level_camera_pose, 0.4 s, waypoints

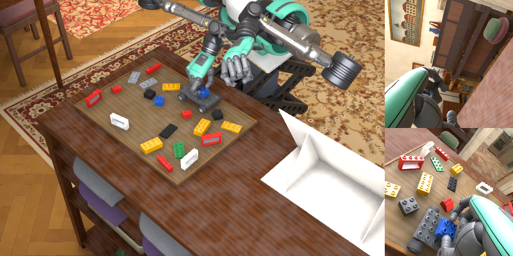R 24 1089 1284, 3 100 -3, -69 0 -73, 16, tips 17 25 107, 18 68 108, 6 45 63, -10 42 56, -22 42 50. L 126 870 1047, 24 74 -63, 67 35 66, 24, tips 16 -20 106, 17 -74 107, 6 -44 75, -10 -40 66, -21 -39 60. Base. Camera 1969, -1 70 71, 100 1 0
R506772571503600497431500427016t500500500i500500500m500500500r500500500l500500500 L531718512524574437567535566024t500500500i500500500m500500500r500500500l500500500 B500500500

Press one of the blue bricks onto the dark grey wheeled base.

R506773571503600497432500427000t500506498i501493498 L532718512524574437567535566024
